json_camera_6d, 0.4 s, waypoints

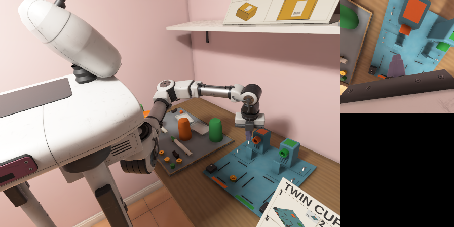R 348 104 860, 20 78 59, 93 4 -36, 0. Base. Camera 1508, -15 -87 -48
{"arm": {"position": [0.348, 0.104, 0.860], "rotation": [0.307, -0.620, 0.722, 0.931, 0.037, -0.363], "gripper": 0.000}, "base": [0.000, 0.000, 0.000]}

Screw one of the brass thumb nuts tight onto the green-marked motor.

{"arm": {"position": [0.341, 0.105, 0.855], "rotation": [0.289, -0.614, 0.734, 0.935, 0.015, -0.355], "gripper": 0.000}, "base": [0.000, 0.000, 0.000]}
